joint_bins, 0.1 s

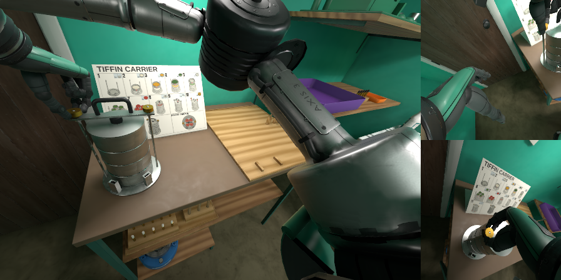R joints 128 5 -99 73 82 -102 104, 576 14 247, -1 0 -100, 74 -67 -1, 19, tips 14 30 124, 23 63 125, 6 64 125, -10 40 59, -21 39 54. L joints 81 62 -32 125 73 -106 47, 458 244 282, 0 0 -100, -100 0 0, 96, tips 15 12 123, 21 -106 124, 4 -106 125, -13 -107 122, -28 -104 102. Torso joints 184. Base. Head -35 29. Camera 162 -52 440, 60 -50 -62, -56 -82 12

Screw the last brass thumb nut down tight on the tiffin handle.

128 119 124 113 135 120 141 10 128 128 128 128 128 128 128 128 128 128 128 128 128 128 128 128 128 128 128 128 128 128 255 128 128 128 128 128 128 128 128 128 128 128 128 128 128 128 128 128 128 128 128 128
